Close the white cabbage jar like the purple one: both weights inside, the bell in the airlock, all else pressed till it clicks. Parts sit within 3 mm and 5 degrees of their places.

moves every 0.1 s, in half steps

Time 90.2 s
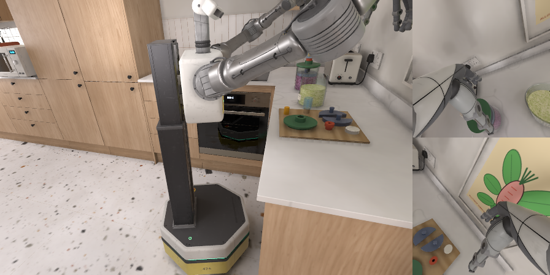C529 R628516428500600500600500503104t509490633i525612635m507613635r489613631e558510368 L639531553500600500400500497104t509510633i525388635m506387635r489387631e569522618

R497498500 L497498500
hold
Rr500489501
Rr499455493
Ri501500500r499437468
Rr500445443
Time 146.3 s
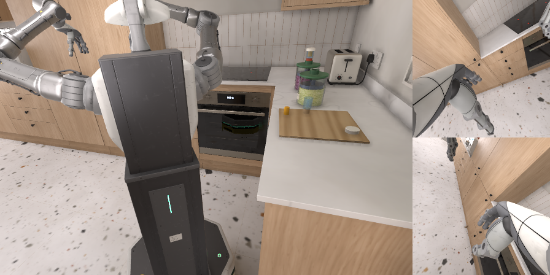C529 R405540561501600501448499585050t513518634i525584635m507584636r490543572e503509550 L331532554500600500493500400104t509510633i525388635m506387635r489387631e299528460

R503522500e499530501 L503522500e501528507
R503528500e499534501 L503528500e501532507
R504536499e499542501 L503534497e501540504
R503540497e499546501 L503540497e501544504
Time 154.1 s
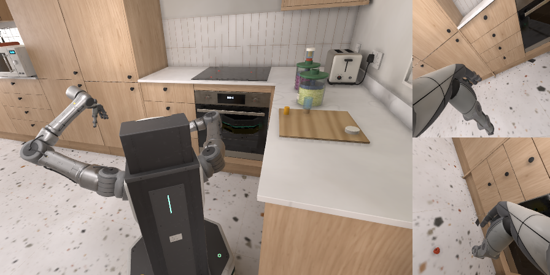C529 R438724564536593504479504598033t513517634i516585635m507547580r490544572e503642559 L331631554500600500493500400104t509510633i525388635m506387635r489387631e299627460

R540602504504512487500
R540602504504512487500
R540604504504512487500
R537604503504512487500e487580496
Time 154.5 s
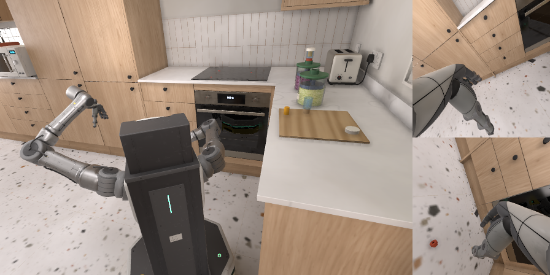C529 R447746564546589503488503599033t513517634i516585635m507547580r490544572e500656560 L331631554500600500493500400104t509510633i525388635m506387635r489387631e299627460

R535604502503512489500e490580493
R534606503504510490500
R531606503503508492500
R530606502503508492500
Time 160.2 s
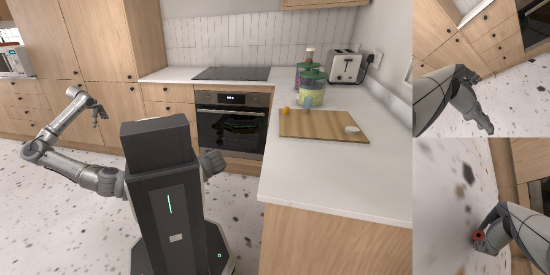C529 R458825565556583503495500600015t515528634i517570635m507547574r490544566e480710538 L331631554500600500493500400104t509510633i525388635m506387635r489387631e299627460

Rt501517496m500500497r500500497
R500494500t501517496m500500497r500501497
R500488500t501517496m500500497r500501497
R500474500t501517495m500500497
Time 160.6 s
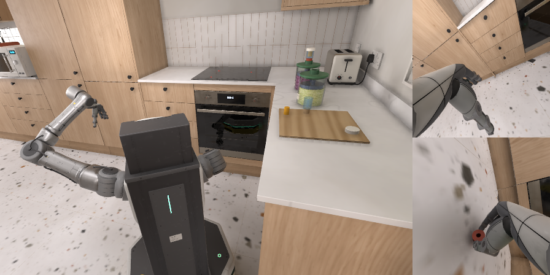C529 R458824565556583503495500600015t515528634i516570635m507547570r490545562e480709539 L331631554500600500493500400104t509510633i525388635m506387635r489387631e299627460

R501462499t501517495m500501497r499501498
R499446499t501517495
R496432499500498503500t501517496r500501499
R490414498497498506500t501517496
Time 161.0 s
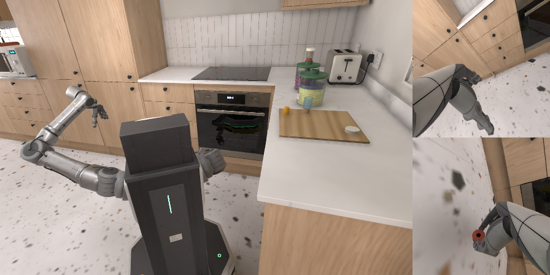C529 R457812565554584504493500600016t515528634i516570635m507548568r489546560e482701545 L331631554500600500493500400104t509510633i525388635m506387635r489387631e299627460

R486402500497498508500t501517496
R480394500496498510500t501517496e528422540
R476392498496498513500t501517495e532422536
R473390498495496515500t501517495
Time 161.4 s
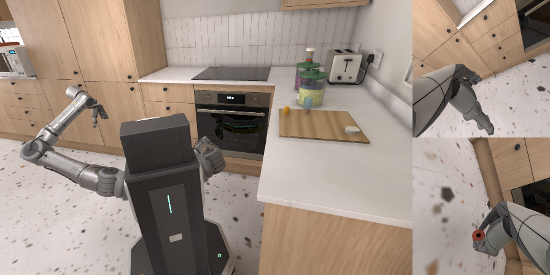C529 R452790564547588503491501600016t515528634i516570635m507548568r489546560e488684554 L331631554500600500493500400104t509510633i525388635m506387635r489387631e299627460

R470390495494496517500t501517495
R468390495494496517500t501517496
R466392497494494520500t501517496
R463392497494494520500t501517496
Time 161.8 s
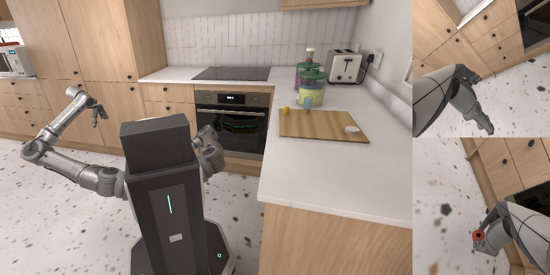C529 R445768563534594502487503599016t515528634i516570635m507548568r489546560e495666559 L331631554500600500493500400104t509510633i525388635m506387635r489387631e299627460

R462394495493494521500t501517496
R460394496493494521500t501517496
R460396496494494523500t501517495
R459396498493494524500t501517495
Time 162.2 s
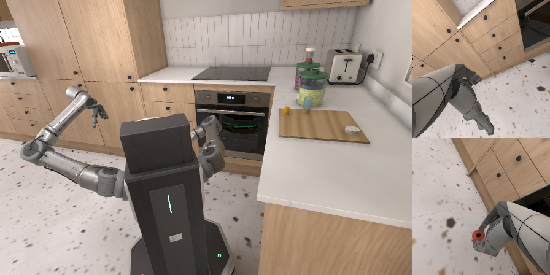C529 R436746562519598499481505598016t515528634i516570635m507548568r489546560e501651560 L331631554500600500493500400104t509510633i525388635m506387635r489387631e299627460

R459396498493492524500t501517495
R459396495493492524500t501517496
R459398495494494525500t501517496
R458398496494494525500t501517496
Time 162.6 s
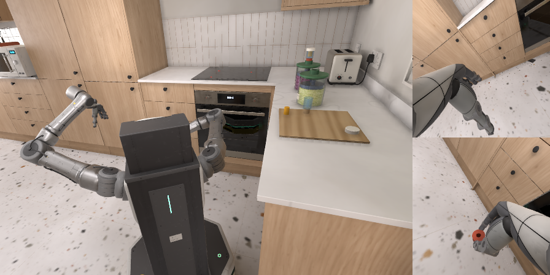C529 R426724561502600495475506597016t515528634i516570635m507548568r489546560e509639559 L331631554500600500493500400104t509510633i525388635m506387635r489387631e299627460

R458398496492492527500t501517496
R459398495491492525500t501517495
R459400495493494524500t501517495
R458400496494494525500t501517495
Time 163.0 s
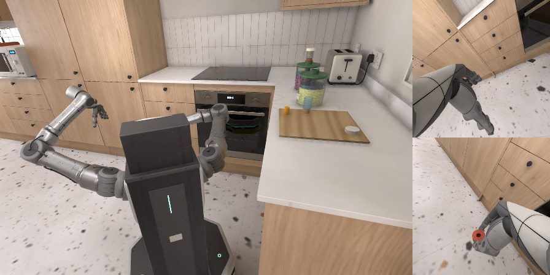C529 R416703560485598489469505595015t515528634i516570635m507548568r489546560e515630556 L331631554500600500493500400104t509510633i525388635m506387635r489387631e299627460

R459398498494492525500t500517496
R462398498494492525500t500517496
R462398495493492524500t500517496
R462398495493494524500t500517495
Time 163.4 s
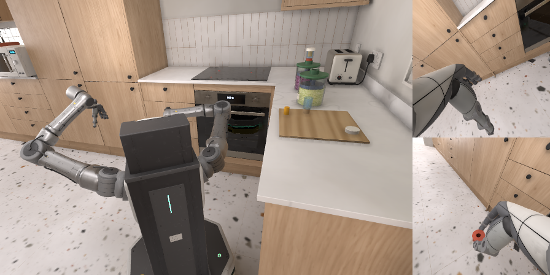C529 R407682560469594484463504593016t515528634i516570635m507548568r489546560e518625554 L331631554500600500493500400104t509510633i525388635m506387635r489387631e299627460

R462398495494494523500t500517495
R463400497494494523500t500517495
R466402497494494523500t500517496
R472410497495494518500t500517496
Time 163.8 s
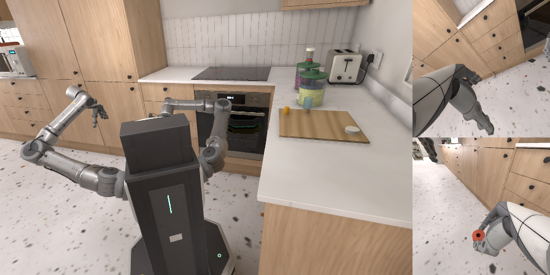C529 R399661559456587478459502591016t515528634i516570635m507548568r489546560e519621553 L331631554500600500493500400104t509510633i525388635m506387635r489387631e299627460

R476420498495496515500t500517496
R480434497497496514500t500517495e494486497
R486448497498498510500t500517495e494488497
R492462497498498507500t500517495e496494499
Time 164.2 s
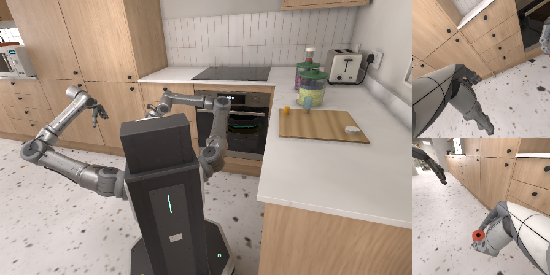C529 R394648558450583476457500590015t515528634i516570635m507548568r489546560e517618552 L331631554500600500493500400104t509510633i525388635m506387635r489387631e299627460

R496476499t500517496
R500488500500500503500t500517496
R501494499t500517496
R501498499t500517495
Rt500517495
